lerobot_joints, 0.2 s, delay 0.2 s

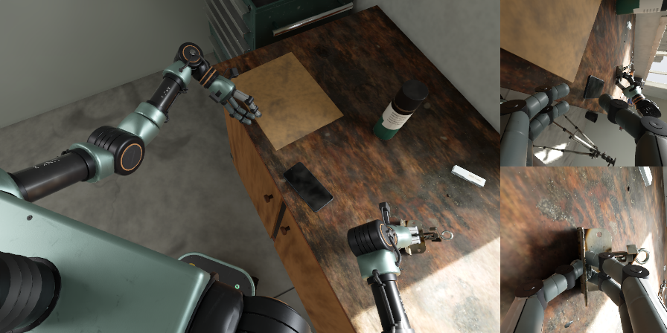R joints -26 57 119 5 -76 102, 403 -534 28, 39 -57 -73, 22 -71 67, 0, tips 0 -7 145, 12 7 146, -12 6 146. L joints 43 -8 49 -127 96 -90, 589 -42 90, -16 -84 -52, -9 -51 86, 34, tips 0 26 146, 12 -25 147, -12 -25 147. Torso joints 789. Camera 125 -215 829, 38 15 -91, 34 -94 -2
{"right_j1.pos": -26.4, "right_j2.pos": 56.6, "right_j3.pos": 118.8, "right_j4.pos": 5.1, "right_j5.pos": -76.5, "right_j6.pos": 101.6, "right_grip.pos": 0, "right_thumb_x.pos": 0.0, "right_thumb_y.pos": -7.1, "right_thumb_z.pos": 144.5, "right_index_x.pos": 11.5, "right_index_y.pos": 6.5, "right_index_z.pos": 146.0, "right_middle_x.pos": -11.5, "right_middle_y.pos": 5.9, "right_middle_z.pos": 146.2, "left_j1.pos": 43.0, "left_j2.pos": -8.5, "left_j3.pos": 49.4, "left_j4.pos": -127.1, "left_j5.pos": 95.7, "left_j6.pos": -90.0, "left_grip.pos": 27, "left_thumb_x.pos": 0.0, "left_thumb_y.pos": 26.5, "left_thumb_z.pos": 145.9, "left_index_x.pos": 11.5, "left_index_y.pos": -24.9, "left_index_z.pos": 146.6, "left_middle_x.pos": -11.5, "left_middle_y.pos": -24.9, "left_middle_z.pos": 146.6, "t1.pos": 789.2}

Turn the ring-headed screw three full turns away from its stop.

{"right_j1.pos": -27.0, "right_j2.pos": 58.6, "right_j3.pos": 119.8, "right_j4.pos": 6.2, "right_j5.pos": -77.0, "right_j6.pos": 103.1, "right_grip.pos": 0, "right_thumb_x.pos": 0.0, "right_thumb_y.pos": 19.0, "right_thumb_z.pos": 127.4, "right_index_x.pos": 11.5, "right_index_y.pos": -15.1, "right_index_z.pos": 134.8, "right_middle_x.pos": -11.5, "right_middle_y.pos": -15.5, "right_middle_z.pos": 133.8, "left_j1.pos": 43.0, "left_j2.pos": -8.4, "left_j3.pos": 49.5, "left_j4.pos": -127.1, "left_j5.pos": 95.7, "left_j6.pos": -89.9, "left_grip.pos": 27, "left_thumb_x.pos": 0.0, "left_thumb_y.pos": 26.5, "left_thumb_z.pos": 146.0, "left_index_x.pos": 11.5, "left_index_y.pos": -24.7, "left_index_z.pos": 147.0, "left_middle_x.pos": -11.5, "left_middle_y.pos": -24.7, "left_middle_z.pos": 147.0, "t1.pos": 789.3}
